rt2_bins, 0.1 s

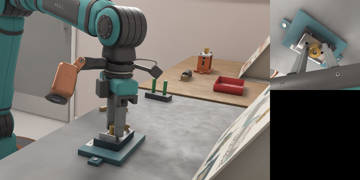R 843 -192 48, 0 0 -100, 85 -53 0, 36. Camera 1193 -693 307, -50 82 -26, 84 54 8

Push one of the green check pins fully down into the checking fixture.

0 128 129 133 128 127 129 173
